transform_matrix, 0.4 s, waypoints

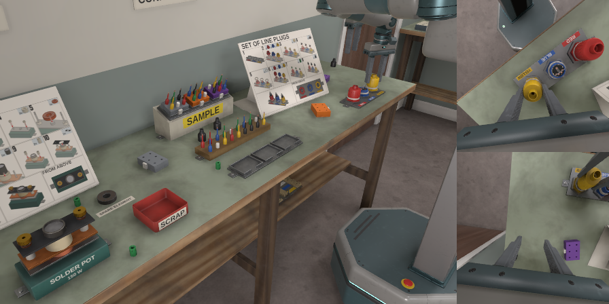R 590 -363 128, 0 0 -100, 0 100 0, 60. L 391 -221 61, 0 0 -100, 47 88 0, 49. Base. Camera -267 1393 651, 60 -62 -52, -72 -70 0
right matrix: -1.000 0.001 -0.002 0.590 0.001 1.000 0.000 -0.363 0.002 0.000 -1.000 0.128; gripper: 0.060
left matrix: -0.880 0.475 0.001 0.391 0.475 0.880 0.002 -0.221 0.000 0.002 -1.000 0.061; gripper: 0.049
base: 0.000 0.000 0.000

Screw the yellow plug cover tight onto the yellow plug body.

right matrix: -1.000 0.008 -0.003 0.590 0.008 1.000 0.000 -0.363 0.003 0.000 -1.000 0.128
left matrix: 0.007 1.000 0.001 0.390 1.000 -0.007 0.001 -0.220 0.001 0.001 -1.000 0.058; gripper: 0.044
